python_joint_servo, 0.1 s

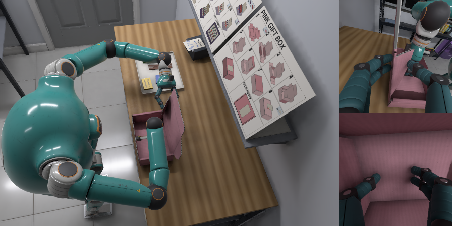R joints 84 40 -68 109 76 -91 -4, 408 -44 839, 0 1 -100, 2 100 1, 60, tips 0 -39 145, 12 38 147, -12 38 147. L joints 61 56 -34 90 131 -65 32, 503 83 995, -8 -94 -34, -98 2 17, 28, tips 0 31 146, 12 -13 147, -12 -15 147. Torso joints 446. Base. Camera 282 -591 2120, 16 49 -86, 97 -22 7
right.servo_j([1.470, 0.705, -1.189, 1.911, 1.324, -1.591, -0.062])
right.gripper.move(0.060)
right.move_thumb(0.000, -0.039, 0.145)
right.move_index(0.012, 0.038, 0.147)
right.move_middle(-0.012, 0.038, 0.147)
left.servo_j([1.057, 0.985, -0.586, 1.578, 2.285, -1.139, 0.566])
left.gripper.move(0.028)
left.move_thumb(0.000, 0.031, 0.146)
left.move_index(0.012, -0.013, 0.147)
left.move_middle(-0.012, -0.015, 0.147)
torso.move(0.446)
base.move(0.000, 0.000, 0.000)

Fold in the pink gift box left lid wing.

right.servo_j([1.461, 0.697, -1.203, 1.898, 1.312, -1.585, -0.066])
right.gripper.move(0.058)
right.move_thumb(0.000, -0.036, 0.145)
right.move_index(0.012, 0.041, 0.148)
right.move_middle(-0.012, 0.037, 0.147)
left.servo_j([1.061, 0.984, -0.586, 1.575, 2.284, -1.139, 0.567])
left.gripper.move(0.012)
left.move_thumb(0.000, 0.018, 0.142)
left.move_index(0.012, -0.005, 0.143)
left.move_middle(-0.012, -0.005, 0.143)
